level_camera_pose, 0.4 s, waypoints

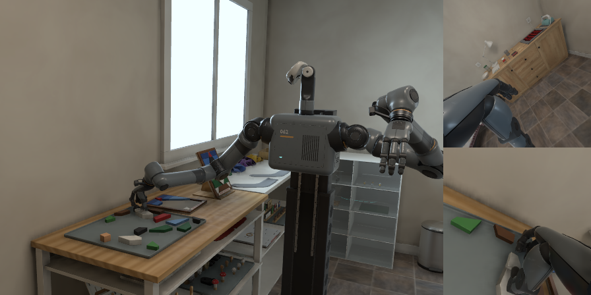R -372 561 1699, 0 100 -1, -67 1 75, 18, tips 17 23 108, 26 70 109, 6 44 75, -13 40 67. L 495 206 1077, 0 100 0, 47 0 88, 96, tips 17 13 122, 29 -106 123, 6 -107 125, -18 -107 121. Base. Camera 603, 0 15 99, 100 -3 0
R407640675500600499433501575018t500500500i500500500m500500500r500500500 L624552519500600500547500588096t500500500i500500500m500500500r500500500 B500500500

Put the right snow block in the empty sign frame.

R407643675500600499433500575018m500499500 L624551519
